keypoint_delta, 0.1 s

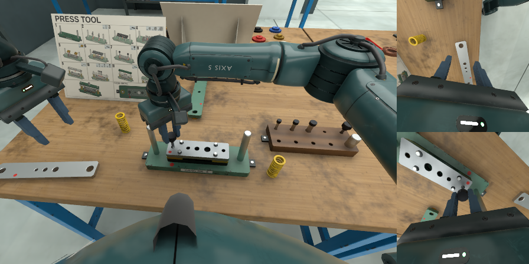R -71 366 319, 0 100 0, -77 0 -64, 24. L -302 283 266, 0 100 0, -38 0 -92, 52. Base. Head -5 48. Camera 1324, 0 74 67, 100 0 0

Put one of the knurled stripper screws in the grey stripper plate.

R500515500482500485518500515 L500500500 B500500500
